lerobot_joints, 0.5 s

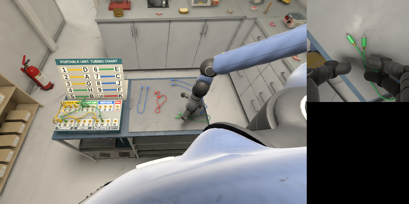R joints 80 74 -124 126 -51 -18 -162, 398 -408 65, -7 14 -99, 42 -89 -16, 24, tips 0 -24 158, 15 23 160, -15 23 160. Torso joints 918. Base. Head -25 58. Camera 115 -39 899, 47 -22 -85, -43 -90 0
{"j1.pos": 80.2, "j2.pos": 74.4, "j3.pos": -123.9, "j4.pos": 126.4, "j5.pos": -51.2, "j6.pos": -18.1, "j7.pos": -162.3, "grip.pos": 16, "thumb_x.pos": 0.0, "thumb_y.pos": -24.1, "thumb_z.pos": 158.1, "index_x.pos": 15.2, "index_y.pos": 22.7, "index_z.pos": 159.7, "middle_x.pos": -15.2, "middle_y.pos": 23.1, "middle_z.pos": 160.1, "t1.pos": 918.4, "forward.pos": 0.0, "left.pos": 0.0, "turn_left.pos": 0.0, "pan.pos": -25.3, "tilt.pos": 58.3}

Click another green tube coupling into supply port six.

{"j1.pos": 78.0, "j2.pos": 74.2, "j3.pos": -122.5, "j4.pos": 125.5, "j5.pos": -51.4, "j6.pos": -18.9, "j7.pos": -164.4, "grip.pos": 16, "thumb_x.pos": 0.0, "thumb_y.pos": -23.1, "thumb_z.pos": 158.1, "index_x.pos": 15.2, "index_y.pos": 21.2, "index_z.pos": 159.7, "middle_x.pos": -15.2, "middle_y.pos": 21.5, "middle_z.pos": 160.1, "t1.pos": 919.4, "forward.pos": 0.0, "left.pos": -0.1, "turn_left.pos": 0.0, "pan.pos": -25.2, "tilt.pos": 58.2}
